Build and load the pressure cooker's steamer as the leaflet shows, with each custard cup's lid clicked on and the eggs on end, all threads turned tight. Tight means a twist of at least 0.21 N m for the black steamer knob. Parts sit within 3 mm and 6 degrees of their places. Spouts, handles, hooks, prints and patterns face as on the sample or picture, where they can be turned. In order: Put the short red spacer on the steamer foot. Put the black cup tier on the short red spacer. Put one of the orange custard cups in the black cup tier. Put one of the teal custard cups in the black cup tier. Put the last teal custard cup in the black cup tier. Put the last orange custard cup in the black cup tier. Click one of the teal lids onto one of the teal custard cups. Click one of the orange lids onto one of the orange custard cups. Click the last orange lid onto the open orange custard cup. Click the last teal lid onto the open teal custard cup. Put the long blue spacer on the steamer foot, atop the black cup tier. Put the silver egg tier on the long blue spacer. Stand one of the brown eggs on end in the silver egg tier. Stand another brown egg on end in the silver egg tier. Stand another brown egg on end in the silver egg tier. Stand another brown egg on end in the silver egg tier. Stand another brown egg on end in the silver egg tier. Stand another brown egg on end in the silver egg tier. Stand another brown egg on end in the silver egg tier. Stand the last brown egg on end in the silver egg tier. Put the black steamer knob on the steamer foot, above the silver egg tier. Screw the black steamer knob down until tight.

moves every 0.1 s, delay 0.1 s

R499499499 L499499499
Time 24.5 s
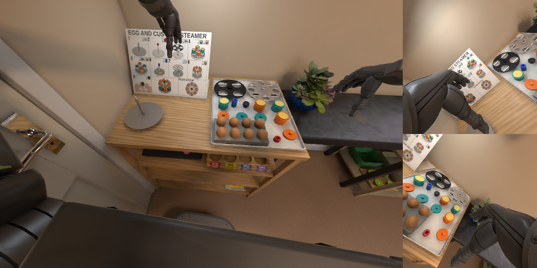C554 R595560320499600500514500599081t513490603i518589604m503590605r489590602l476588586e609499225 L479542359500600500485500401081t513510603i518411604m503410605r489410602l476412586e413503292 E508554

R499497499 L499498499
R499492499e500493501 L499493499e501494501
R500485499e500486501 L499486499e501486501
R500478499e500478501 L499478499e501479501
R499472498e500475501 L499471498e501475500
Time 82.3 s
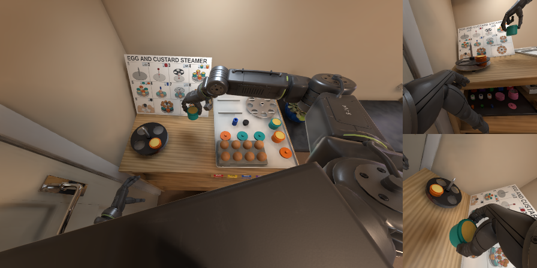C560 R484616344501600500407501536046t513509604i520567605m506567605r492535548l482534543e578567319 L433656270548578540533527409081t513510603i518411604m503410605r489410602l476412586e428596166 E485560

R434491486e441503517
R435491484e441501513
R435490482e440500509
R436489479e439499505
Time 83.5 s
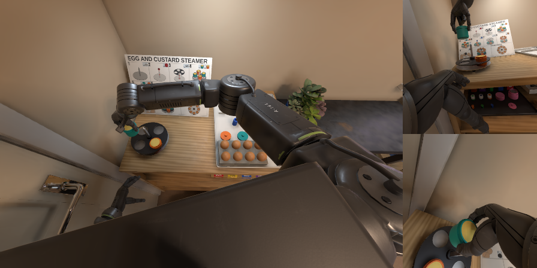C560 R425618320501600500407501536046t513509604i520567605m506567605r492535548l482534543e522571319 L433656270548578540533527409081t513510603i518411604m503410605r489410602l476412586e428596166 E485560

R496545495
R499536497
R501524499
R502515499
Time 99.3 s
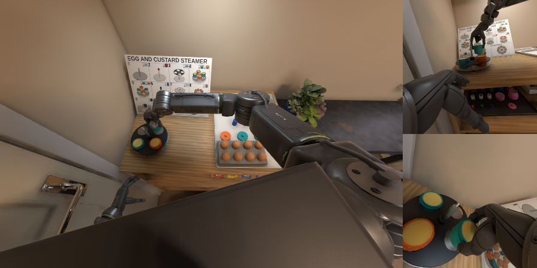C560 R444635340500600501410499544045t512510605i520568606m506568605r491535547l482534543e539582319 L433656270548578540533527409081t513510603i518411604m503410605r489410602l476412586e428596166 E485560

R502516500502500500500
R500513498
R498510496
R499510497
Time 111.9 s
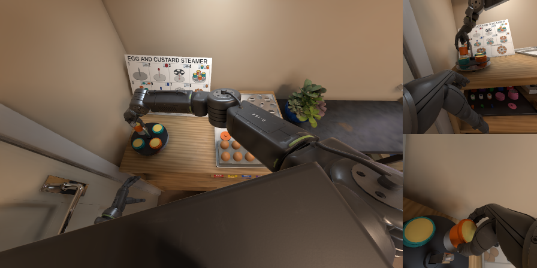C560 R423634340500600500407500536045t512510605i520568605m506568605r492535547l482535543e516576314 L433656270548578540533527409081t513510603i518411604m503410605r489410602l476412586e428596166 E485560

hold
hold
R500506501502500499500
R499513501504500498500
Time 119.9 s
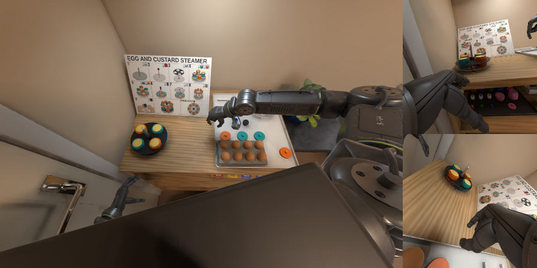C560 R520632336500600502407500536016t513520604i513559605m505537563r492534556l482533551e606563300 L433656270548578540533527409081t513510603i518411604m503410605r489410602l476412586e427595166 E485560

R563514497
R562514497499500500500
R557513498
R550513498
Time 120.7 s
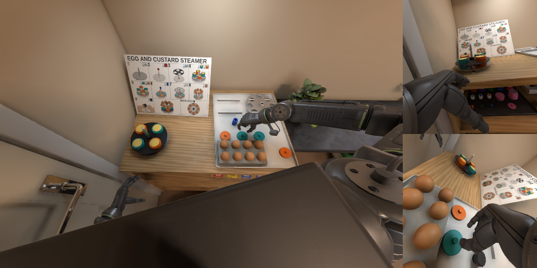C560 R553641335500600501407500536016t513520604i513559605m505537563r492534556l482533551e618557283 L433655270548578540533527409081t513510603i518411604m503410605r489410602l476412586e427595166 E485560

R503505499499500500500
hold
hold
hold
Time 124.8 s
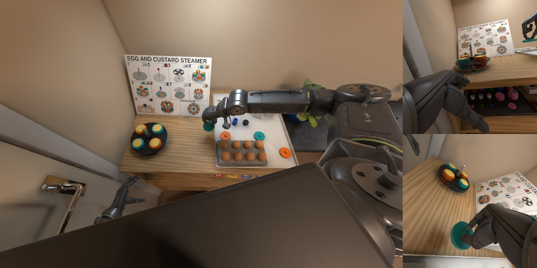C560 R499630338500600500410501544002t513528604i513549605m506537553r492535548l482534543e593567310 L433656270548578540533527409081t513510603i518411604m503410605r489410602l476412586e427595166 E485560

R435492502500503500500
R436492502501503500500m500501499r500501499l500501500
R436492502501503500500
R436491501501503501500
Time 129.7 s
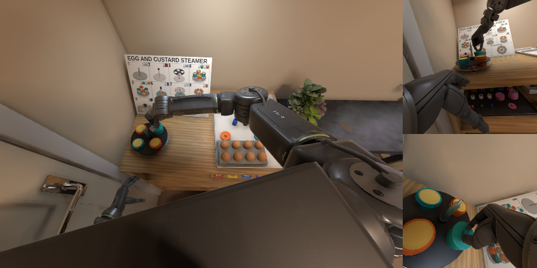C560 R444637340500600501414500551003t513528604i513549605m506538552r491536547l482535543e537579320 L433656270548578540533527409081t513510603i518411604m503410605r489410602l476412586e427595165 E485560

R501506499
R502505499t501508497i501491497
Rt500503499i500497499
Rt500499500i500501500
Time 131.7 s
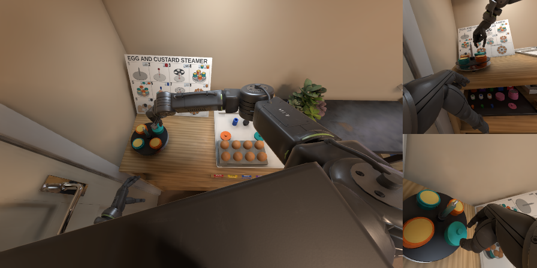C560 R452629340500600502414499551015t512520604i512559605m506536562r492534555l482533549e547575322 L433656270548578540533527409081t513510603i518411604m503410605r489410602l476412586e428595166 E485560

R564503496
R566508496
R566509496
R566509495
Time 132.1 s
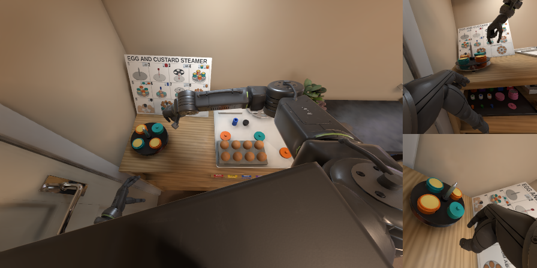C560 R471630339500600502414499551015t512520604i512559605m506536562r492534555l482533550e568574320 L433656270548578540533527409081t513510603i518411604m503410605r489410602l476412586e427595166 E485560

R566509495
R566510495
R566510496e554486474
R565510496
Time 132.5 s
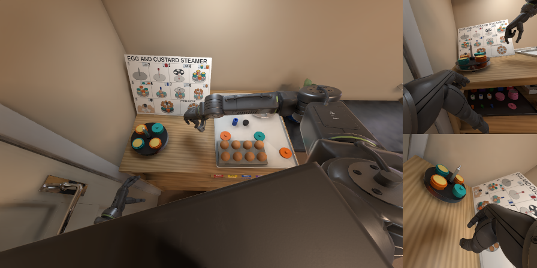C560 R496634337500600502414499551015t512520604i512559605m506536562r492534555l482533550e588572312 L433656270548578540533527409081t513510603i518411604m503410605r489410602l476412586e427595166 E485560

R565509495499500500500
R564509495
R559509495
R552509496499500499500
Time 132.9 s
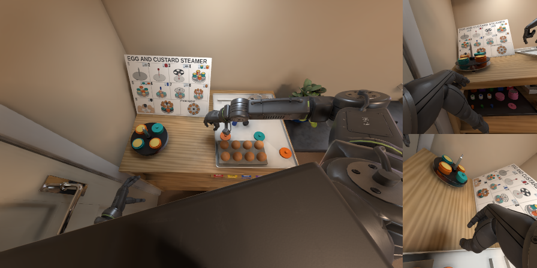C560 R516637336500600501414499551015t512520604i512559605m506536562r492534555l482533550e604566301 L433656270548578540533527409081t513510603i518411604m503410605r489410602l476412586e427596166 E485560

R541510497
R530510498
R518509499
R510508499
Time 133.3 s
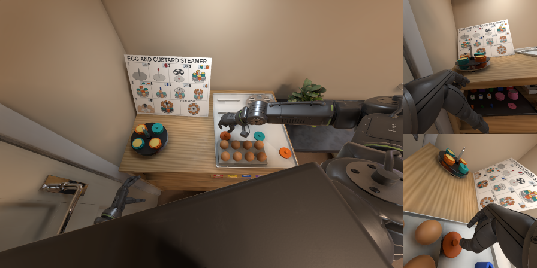C560 R530641336500600500414500551015t512520604i512559605m506536562r492534555l482533550e610563294 L433656270548578541533527409081t513510603i518411604m503410605r489410602l476412586e427596166 E485560

hold
hold
hold
hold
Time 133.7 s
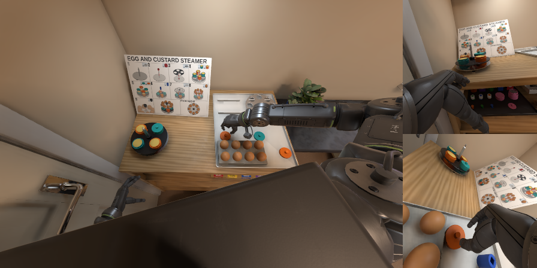C560 R532642335500600500414500551015t512520604i512559605m506536562r492534555l482533550e610563294 L433656270548578540533527409081t513510603i518411604m503410605r489410602l476412586e427596166 E485560

hold
hold
R498500500
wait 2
R499499499
hold
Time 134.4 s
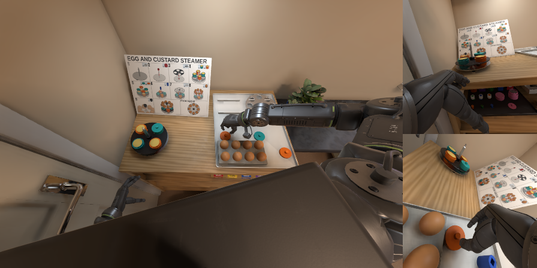C560 R531642336500600500414500551015t512520604i512559605m506536562r492534555l482533550e610564294 L433656270548578540533527409081t513510603i518411604m503410605r489410602l476412586e427596166 E485560

hold
R500508499
R501515498
R501521498
R501520498t500502500i500497500
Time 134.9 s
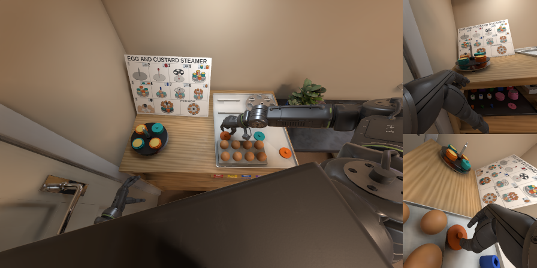C560 R531647335500600500414500551015t512520604i512559605m506536562r492534555l482533550e609566295 L433656270548578540533527409081t513510603i518411604m503410605r489410602l476412586e427596166 E485560

R500516499t500504500i500495500
R500511499i500495500
Rt500504500i500495500
Rt500503500i500495500
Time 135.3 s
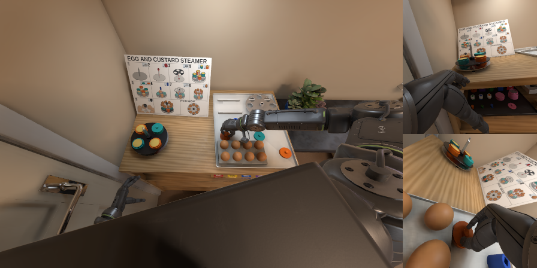C560 R531651335500600500414500551009t512524604i513554605m506536562r492534555l482533550e608568295 L433656270548578540533527409081t513510603i518411604m503410605r489410602l476412586e427596166 E485560

Rt500503500i501495500
Rt500503500i501494500
Rt500504500i501494500
Rt500502500i500497499
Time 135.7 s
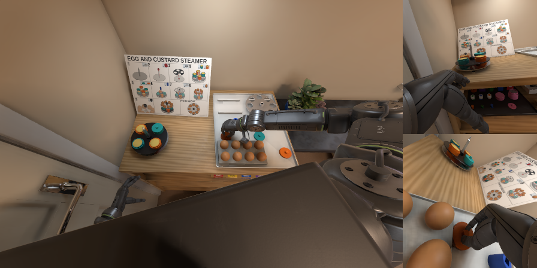C560 R531651335500600500414500551004t512526605i513549606m506536562r492534555l482533550e608568296 L433656270548578540533527409081t513510603i518411604m503410605r489410602l476412586e427596166 E485560

Rt501507498i501493497m500500499r500500499l500500499
Rt502511496i502490495m500500497r500500497l500500498
Rt501512496i502489496l501500498
R499494500t501512496i502488496m500500497l501500498
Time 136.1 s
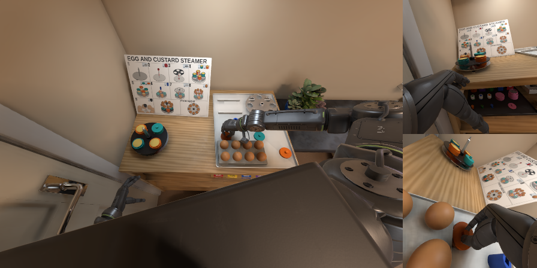C560 R531651335500600500414500551003t513527604i514548605m506536559r492534553l482533548e608568295 L433656270548578540533527409081t513510603i518411604m503410605r489410602l476412586e427596166 E485560

R498484499m500500497r500500498l501500498
R493470500r500500498
R484457500m500500497r500500498l500500498e502483504
R471452501e495488511
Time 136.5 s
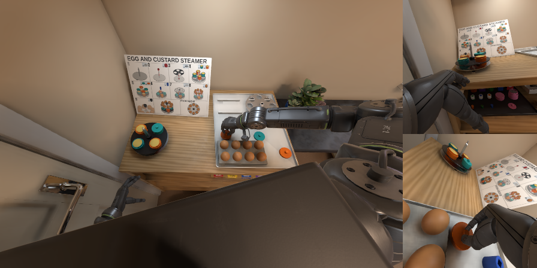C560 R528640335500600501414500551003t513527604i514548606m506537556r492534551l482533546e609565295 L433656270548578540533527409081t513510603i518411604m503410605r489410602l476412586e427596166 E485560

R457455501m500500498r500500498l500500498e486494520
R446463501e474502529
R439471501m500501498r500501498l500501498
R435478502
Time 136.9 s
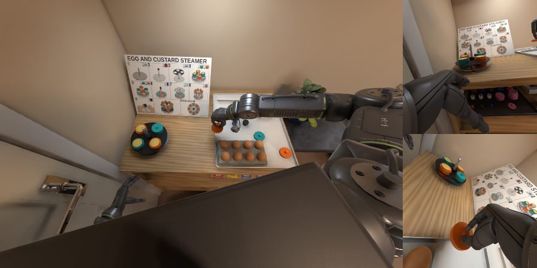C560 R509628336501600500414501551003t513527604i514548606m506537554r492534548l482534544e601564304 L433656270548578540533527409081t513510603i518411604m503410605r489410602l476412586e427595166 E485560

R433483502
R433486502
R432487502r500501499l500501499e442507531
R433488501e439505527
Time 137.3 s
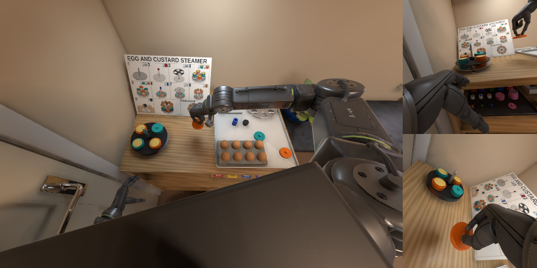C560 R489624337501600500414501551003t513527604i514548606m506538553r492535548l482535543e582568317 L433656270548578540533527409081t513510603i518411604m503410605r489410602l476412586e427595166 E485560

R433487501e438504522
R433487501e437503517
R433487501e435500513
R433488502e435499508
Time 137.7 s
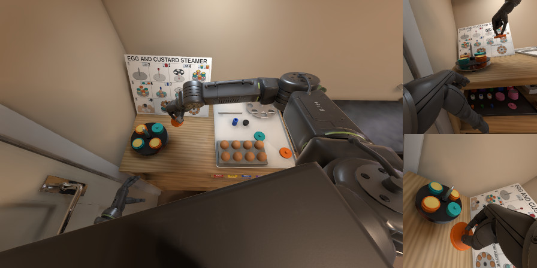C560 R462619338501600500414501551003t513527604i514548606m506538553r492535547l482535542e560568324 L433656270548578540533527409081t513510603i518411604m503410605r489410602l476412586e427595166 E485560

R433488502e434495504
R433490502
R433494502
R436501502
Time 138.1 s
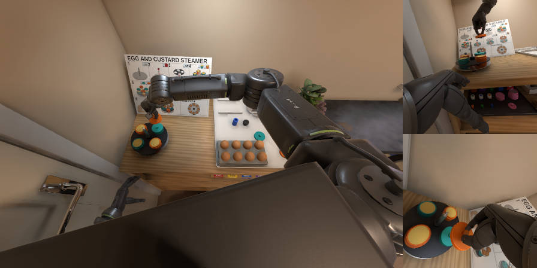C560 R441616339501600499414501551003t513527604i514548606m506538553r492535547l482535542e537567324 L433656270548578540533527409081t513510603i518411604m503410605r489410602l476412586e427595166 E485560

R442511502
R456519501
R472524501
R487522501
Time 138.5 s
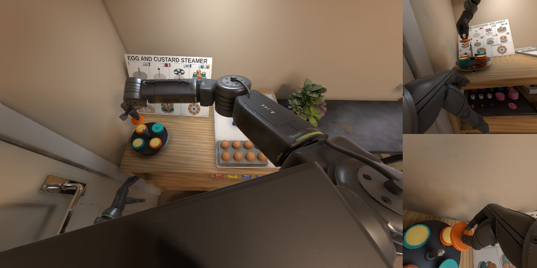C560 R424621339501600499414502551003t513527604i514548606m506538553r492535547l482535542e519569318 L433656270548578540533527409081t513510603i518411604m503410605r489410602l476412586e428595166 E485560

R496518501
R500511501
Rt503511497r499501500
hold
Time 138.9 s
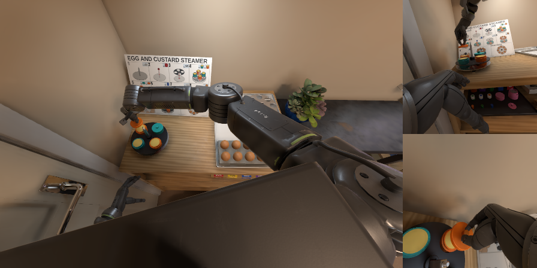C560 R422626339501600500414501551003t513527604i514548606m506538553r492535547l482535542e516572316 L433656270548578540533527409081t513510603i518411604m503410605r489410602l476412586e427595166 E485560

hold
hold
hold
Rt500512497
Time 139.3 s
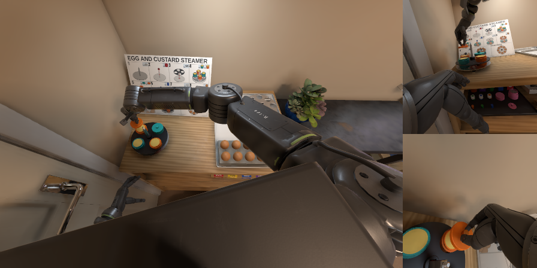C560 R423626340501600500414500551003t514527604i514548605m506538553r491536547l481535542e516572316 L433656270548578540533527409081t513510603i518411604m503410605r489410602l476412586e427595166 E485560

R503499500
hold
R503499499
hold
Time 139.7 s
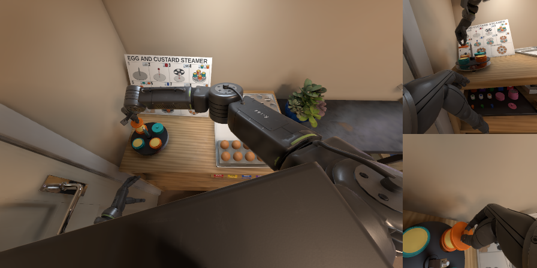C560 R423626340501600500414500551003t513527605i514548606m506538553r491536547l481535542e517572316 L433656270548578540533527409081t513510603i518411604m503410605r489410602l476412586e427595166 E485560

hold
hold
R501508500
R500517500e495505495
R499524500501500500500
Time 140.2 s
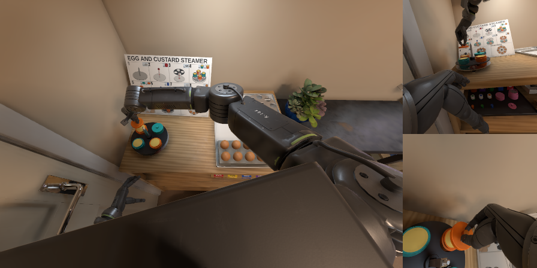C560 R423628340501600500414501551003t513527605i514548606m506538553r491536547l481535542e516573315 L433656270548578540533527409081t513510603i518411604m503410605r489410602l476412586e427595166 E485560

R499524500
R500522500
R501518500
R501516500
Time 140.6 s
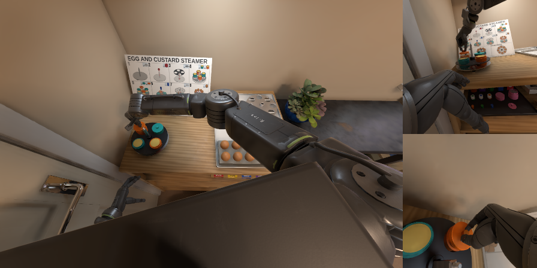C560 R422637340501600501414500551003t513527605i514548606m506538553r491536547l481535542e514577313 L433656270548578540533527409081t513510603i518411604m503410605r489410602l476412586e428596166 E485560

R502514500
R501512499
R502512499
R501512500
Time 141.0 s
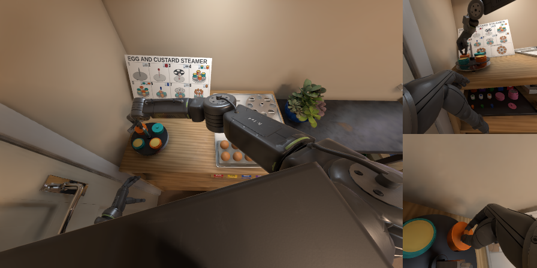C560 R422640341500600501414499551003t513527605i514548605m506538553r491536547l481535542e513578312 L433656270548578541533527410081t513510603i518411604m503410605r489410602l476412586e427596167 E485560

hold
hold
R502511500
R502507500
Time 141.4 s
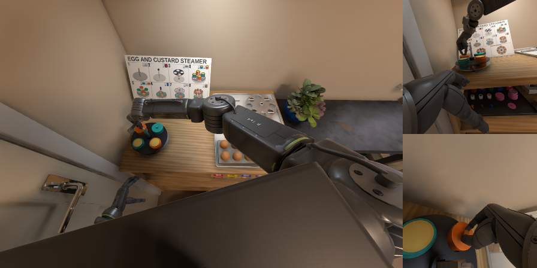C560 R421640341500600501414499551003t513527605i513548605m506538553r491536547l481535542e512578312 L433656271548578541533527410081t513510603i518411604m503410605r489410602l476412586e427596167 E485560

R502502500
R502497500
R502493500
R501491499
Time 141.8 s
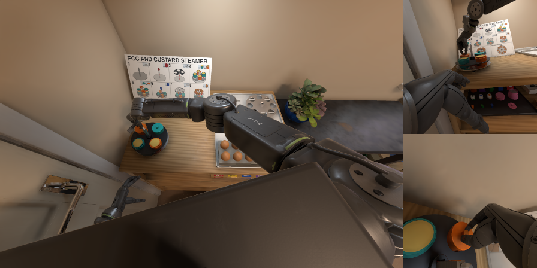C560 R422639340501600501414500551003t513527605i514548606m506538553r491536547l481535542e514578312 L433656270548578540533526409081t513510603i518411604m503410605r489410602l476412586e428595166 E485560

R501491499
hold
hold
hold
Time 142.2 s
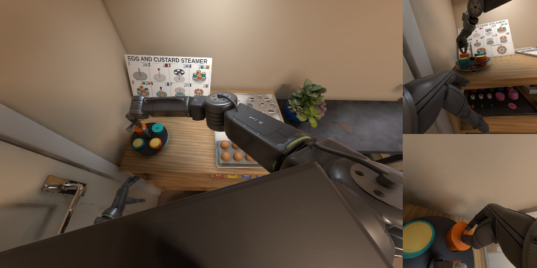C560 R422637340501600501414500551003t513527605i514548606m506538553r491536547l481535542e514577312 L433656270548578540533527409081t513510603i518411604m503410605r489410602l476412586e428595166 E485560

hold
R502502499
R502504499
R502505499
R502504499t500509497i501491496
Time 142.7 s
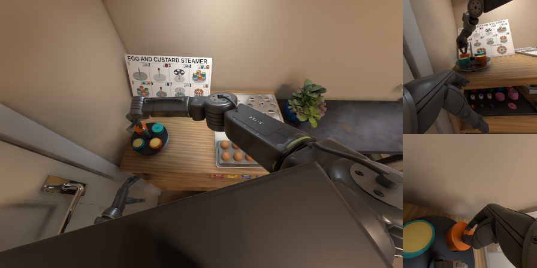C560 R422638340501600501414500551003t513527605i514548606m506538553r491536547l481535542e514578312 L433656270548578540533527409081t513510603i518411604m503410605r489410602l476412586e428595166 E485560

Rt500503499i500497499
Rt500499500i500501500
Rt500499500i500501500
Rt500498500i500502500
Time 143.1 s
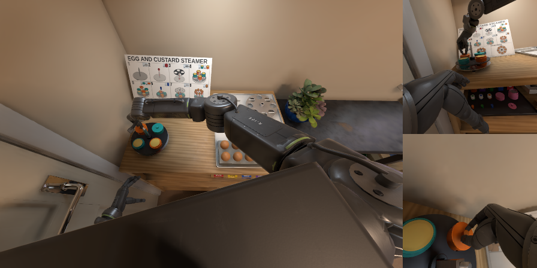C560 R423639340501600501414500551006t513525605i513550606m506538553r491536547l481535542e514578312 L433656270548578540533527409081t513510603i518411604m503410605r489410602l476412586e428595166 E485560

Rt500498500i500502500
Rt500495500i500507500m500500501r500499501l500499501
Rt500495500i499508500m500500503r500500503l501498502
Rt500497500m500499503r500499503l500499503
Rm500499506r501497504l501498504
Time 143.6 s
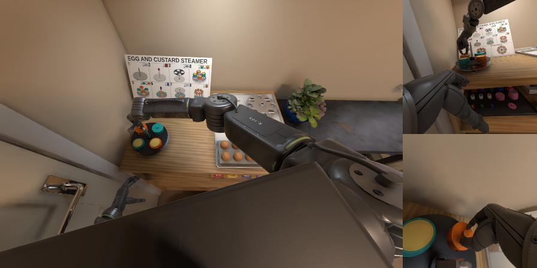C560 R423639340501600501414500551014t513520605i513557606m506537555r491535549l482534544e514578312 L433656270548578540533527409081t513510603i518411604m503410605r489410602l476412586e428596166 E485560

Rm499499506r500499505l500499505
Rm500500503r500500504
Rm500500502r500501503
Rm500500502l501500501
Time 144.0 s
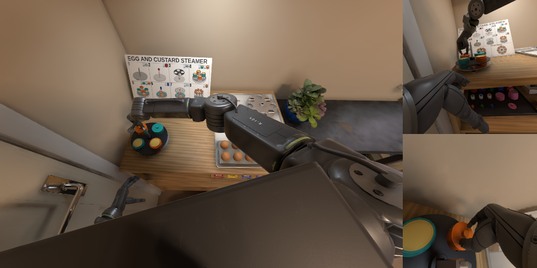C560 R423639340501600501414500551015t513520605i512559606m506536560r492534555l482533549e514578312 L433656270548578540533527409081t513510603i518411604m503410605r489410602l476412586e428596166 E485560

R501498500r500500501
R501489499
R503478499t500499500i500501500e506488509
R513466498500501500500e518483517
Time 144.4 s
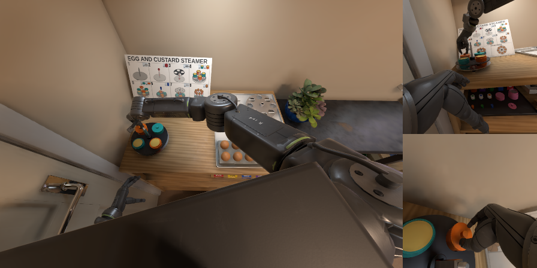C560 R423636340501600501414500551015t513520605i512559606m505536562r492534555l482533550e515577313 L433656270548578540533527409081t513510603i518411604m503410605r489410602l476412586e428595166 E485560

R525459498500503500500e531480522
R543464497500506500500
R556474496500508500500
R565488495500509500500
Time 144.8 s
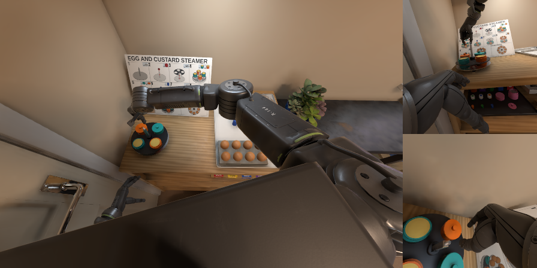C560 R435624339501600501417500556017t513519605i512560606m505536562r492534555l482533550e529571321 L433656270548578540533527409081t513510603i518411604m503410605r489410602l476412586e428595166 E485560

R568496494500509500500
R569502494499509500500e564502505
R569504494499509500500e563500501
R570504494499509500500
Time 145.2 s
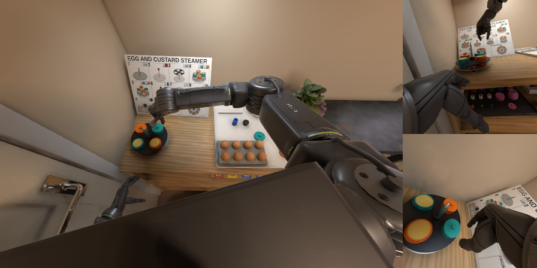C560 R458624338500600502424499565017t513519605i512560606m505536562r492534555l482533550e551572323 L433656270548578540533527409081t513510603i518411604m503410605r489410602l476412586e427595166 E485560

R570504494499509499500
R570504494499510499500
R569505494499510499500
R569505494500510500500e560493479
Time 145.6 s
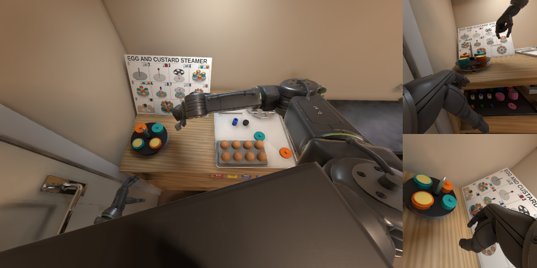C560 R481625336500600501432499573017t513519605i512560606m505536562r492534555l482533550e573572319 L433656270548578540533527409081t513510603i518411604m503410605r489410602l476412586e427595166 E485560

R569505493500509500500e560491474
R568504494500509500500e558489470
R568504494499509499500e556487466
R569505494499510499500
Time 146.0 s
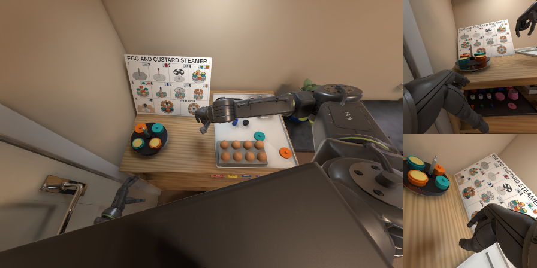C560 R505627334500600501440499580017t513519605i512560606m505536562r492534555l482533550e594569309 L433656270548578540533527409081t513510603i518411604m503410605r489410602l476412586e427595166 E485560

R569504493499510499500
R568504493500509499500
R567504493500509500500
R567505493500509500500
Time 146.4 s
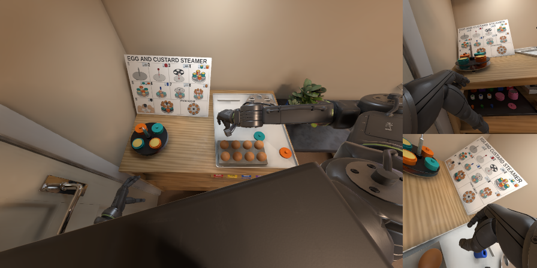C560 R532628332500600501451499587017t513519605i512560606m505536562r492534555l482533550e611563293 L433656270548578540533527409081t513510603i518411604m503410605r489410602l476412586e427595166 E485560

R567505492500510500500
R567505491499509499500
R566506489499509499500
R566507487500509499500
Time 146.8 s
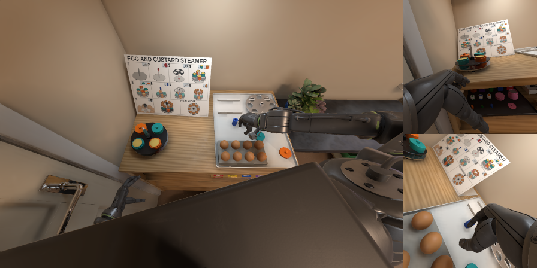C560 R555631329500600500461500592017t513519605i512560606m505536562r492534555l482533550e621553276 L433656270548578541533527409081t513510603i518411604m503410605r489410602l476412586e426595166 E485560

R565508485500509500500
R564509482500509500500e509475456
R563510480500509500500
R562511477500509500500
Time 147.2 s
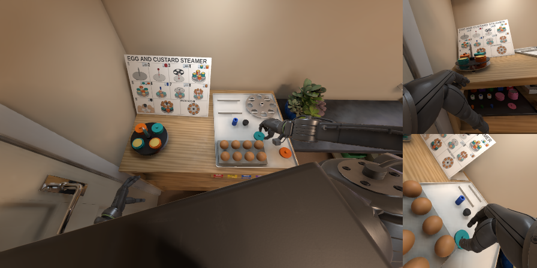C560 R578634323500600501472499596017t513519605i512560606m505536562r492534555l482533550e625543260 L433655270548578540533527409081t513510603i518411604m503410605r489410602l476412586e426595166 E485560

R561512475499509499500
R557512476499508499500
R551512478500507499500
R540512483500506500500
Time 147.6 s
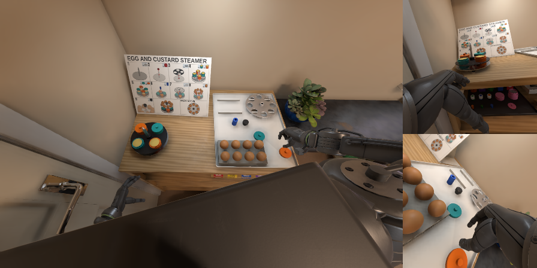C560 R595637315500600500480500598017t513519605i512560606m505536562r492534555l482533550e625539249 L433655270548578541533527409081t513510603i518411604m503410605r489410602l476412586e426595166 E485560

R529512487
R517511492499503500500
R509509496
hold
